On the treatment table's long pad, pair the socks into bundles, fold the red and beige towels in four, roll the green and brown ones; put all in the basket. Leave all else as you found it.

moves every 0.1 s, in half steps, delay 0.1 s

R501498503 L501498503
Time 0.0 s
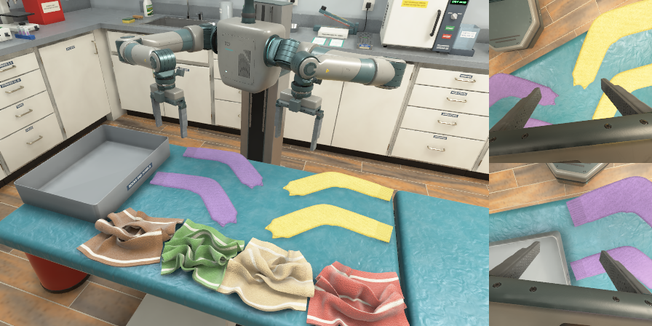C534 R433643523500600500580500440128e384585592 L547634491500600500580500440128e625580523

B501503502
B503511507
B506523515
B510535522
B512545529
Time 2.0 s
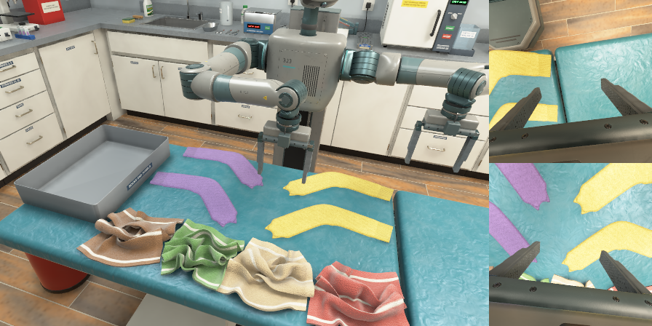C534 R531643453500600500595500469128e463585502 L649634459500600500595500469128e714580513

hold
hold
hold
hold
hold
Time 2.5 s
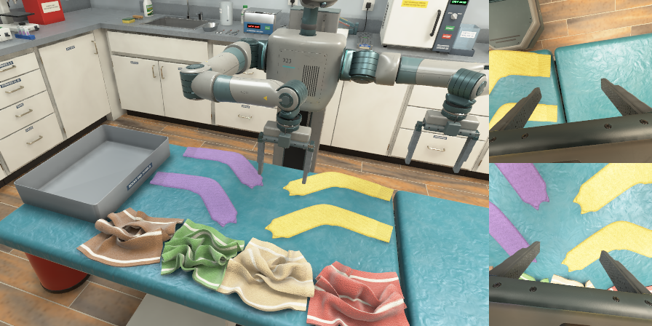C534 R532643452500600500595500469128e464585502 L650634459500600500595500469128e714580514

hold
hold
R511502519500492500460 L487504513500502500460
R524506537500482500460 L472512525500504500460
R540514559500470500460 L454526537500508500460
R550522573500462500460 L443536547500510500460
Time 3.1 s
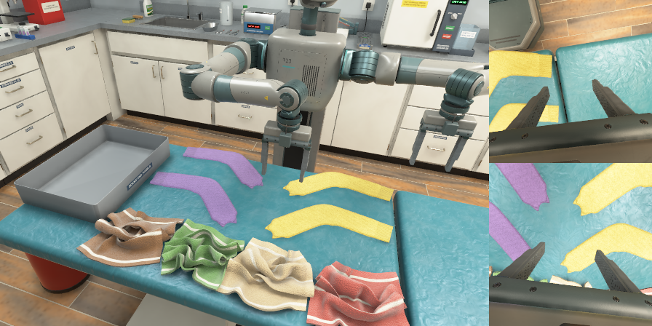C534 R534643454500600500596500472092e464585502 L649635460500600500595500469088e714580513

R554530578500456500461 L437546550500512500468
R555536576500454500500 L439552551500514500500
R550542570501452498500 L442556546500514500500
R544544564501452498500 L448560543499514502500
R540548557501452498500 L453564539499512502500
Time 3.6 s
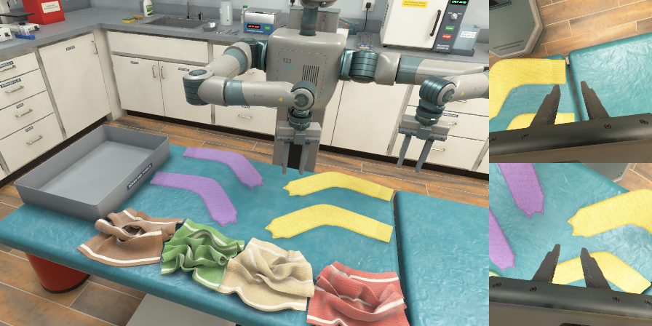C534 R544649468499600500600501501044e466590501 L638644469501600500592499461044e712580509

R535552549500452500500 L458566535499512502500
R528556542500452500500e517528496 L464570529500512500500e482502472
R523560534500456500500e514530497 L468572524500512500500
R517564525500466500500e510536499 L474576519500510500500
R513566520 L479578517
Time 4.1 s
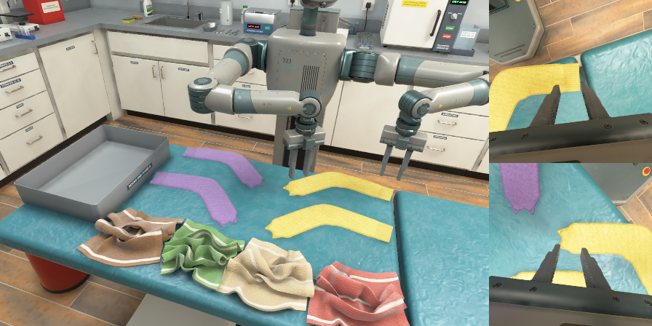C534 R551661478500600500594500535044e470597500 L629660475501600500588499453044e708581503

R508564513500490500500 L484574514
R505556510 L489562510
R501536506 L494540506
hold
L498506503
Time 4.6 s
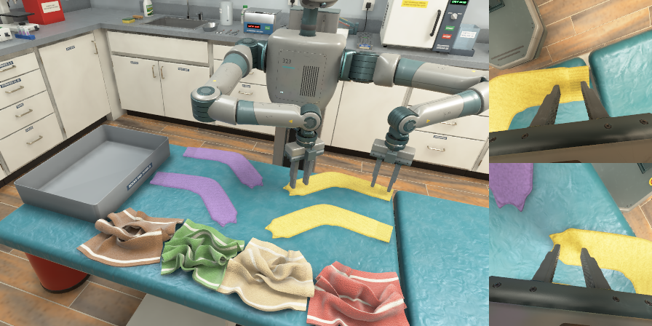C534 R553673480499600500591500541044e471604500 L627672477500600500587500451044e705584500

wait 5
R498496503 L499496502
hold
hold
L498496503
hold
hold
hold
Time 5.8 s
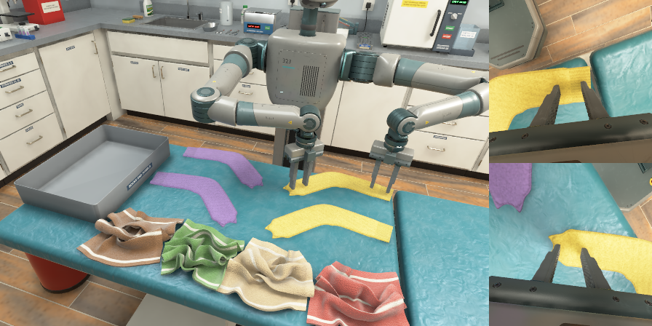C534 R553673480500600500591500541044e471604500 L626673478500600500587500451044e705584500

R499502502 L499502502
R499508502 L499506502
R499512502 L501510503
R499512502 L501512503
R501512503 L501512503
R500512504 L499512502
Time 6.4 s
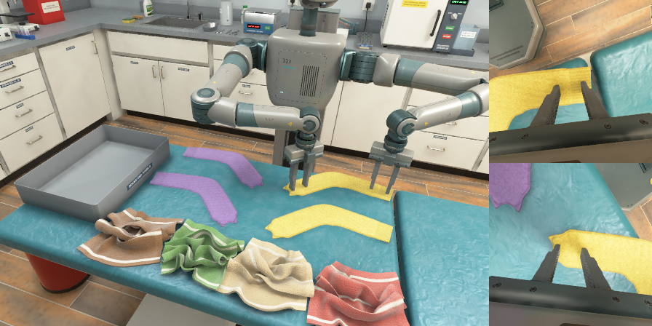C534 R553674480500600500591500541044e471605500 L627674478500600500587500451044e705584499

hold
hold
R499504502
hold
hold
hold
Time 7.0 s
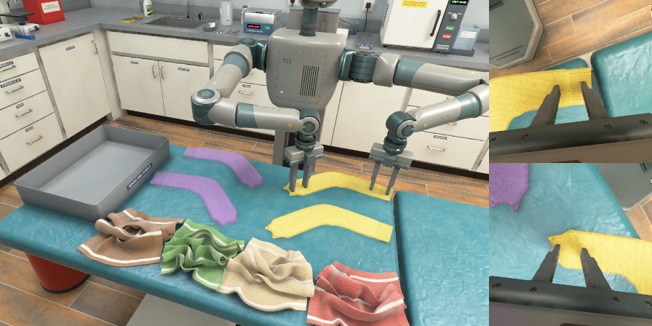C534 R553675480500600500591500541044e471606500 L627675478500600500587500451044e705584499

R506502506500500500495 L492502505500500500495
R512502508 L485502509
R518502512500500500495 L480502513500500500495
R520502513 L479502515
R514502511500500500495 L483502511500500500495
R507502507
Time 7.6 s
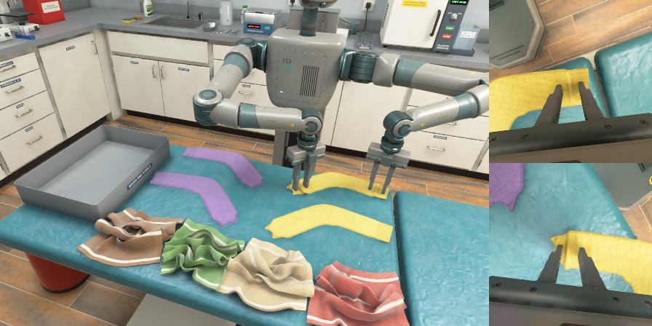C534 R555675481500600500591500541034e473606500 L624675479500600500587500451034e703584497

R502502504500500500495 L494502506500500500495
hold
R499502502500500500495 L500502504500500500495
hold
R499502502500500500495 L501502503502500501495
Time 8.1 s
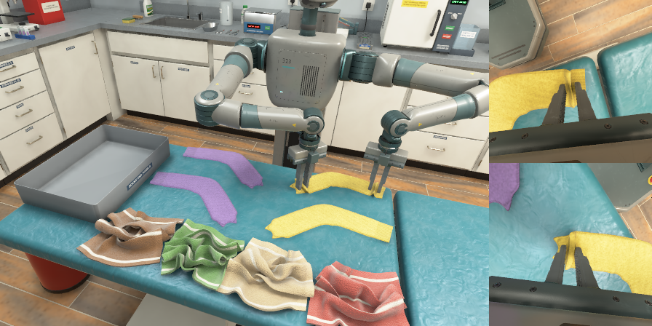C534 R557675481500600500591500541019e474606500 L623675479500600499587499451020e703584496

hold
R499502502500500500496 L499502502500500500495
hold
R499502502500500500497 L499502502500500500497
hold
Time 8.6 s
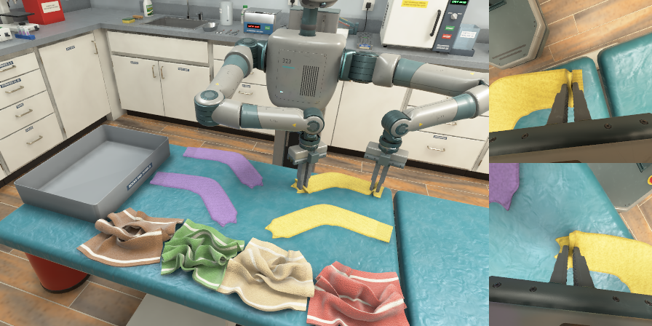C534 R557675481500600500591500541011e474606500 L623675479500600500587500451010e703584496

R499502502500500500497 L501502503500500500497
hold
hold
hold
R496486500 L497486501
R496470495499500502505 L497470498500500500505
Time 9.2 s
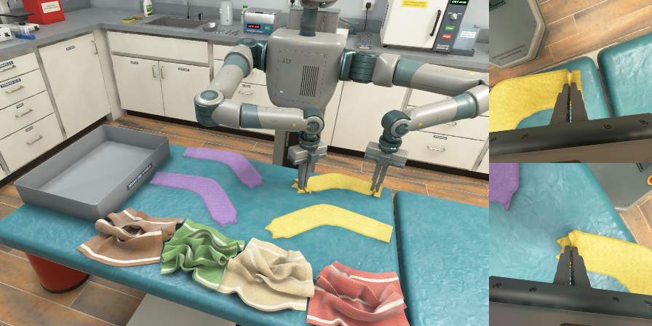C534 R557675481500600500591499542003e474606500 L623675479500600500587500451004e703584496

R494448487 L493448488
R493434481 L489434483e492470495
R489434474 L486434474
R486442467 L483442467
R483454456 L481454459
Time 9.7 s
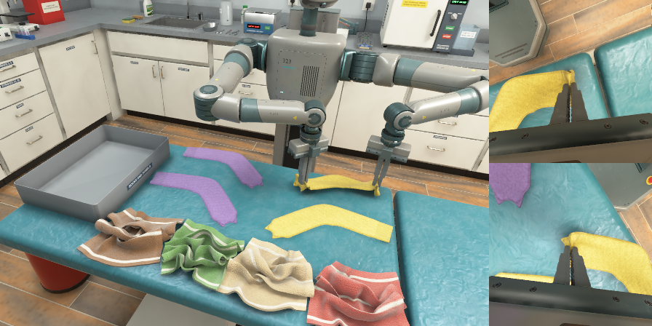C534 R556667478500600500591500542004e473600499 L622667477500600500587500451004e702581496

R480462446 L478462450
R476468437 L474468440
R472472429 L470472433
R471478424 L467476429
R470482421e507480497 L469482427
